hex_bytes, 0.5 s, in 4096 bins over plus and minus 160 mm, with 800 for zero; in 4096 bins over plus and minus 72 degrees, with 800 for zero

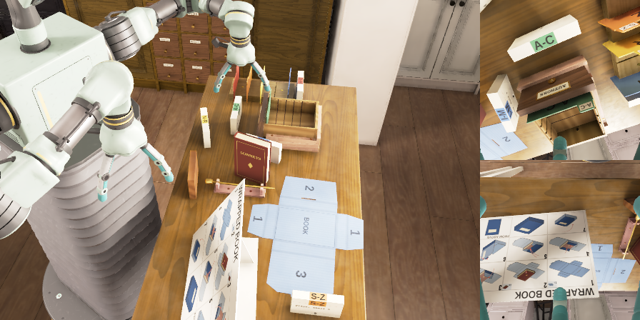R -236 750 685, 0 100 0, 61 0 79, 142, tips 0 -82 147, 71 41 147, -71 41 147. L 3 917 1243, 3 100 9, 0 -9 100, 142, tips 0 93 140, 80 -46 140, -80 -46 140. Base. Camera 1098, 0 72 69, 100 0 0

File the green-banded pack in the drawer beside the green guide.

8008008008008008000008008008008008008008008008008D880A8027C986948C000800800800800800800800800800800800800
